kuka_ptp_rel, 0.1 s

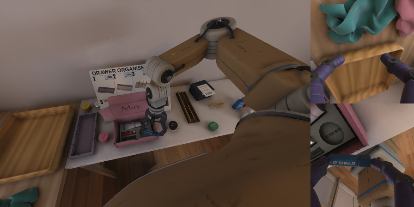R joints 92 28 -108 119 -66 2 -38, 271 -155 109, -16 15 -98, -78 -62 3, 66, tips 0 -62 146, 0 21 147. L joints 93 76 -99 136 -84 -28 37, 327 442 161, 36 19 -91, 31 90 31, 59, tips 0 38 146, 0 -37 147. Torso joints 553. Base. Head -32 52. Camera 82 -38 616, 52 -33 -79, -53 -85 0

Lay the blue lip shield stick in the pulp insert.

R: PTP_REL {A1 0.27, A2 -5.52, A3 -0.42, A4 -5.75, A5 -0.30, A6 0.92, A7 -6.29}
R: GRIP(51.2)
L: GRIP(59.3)
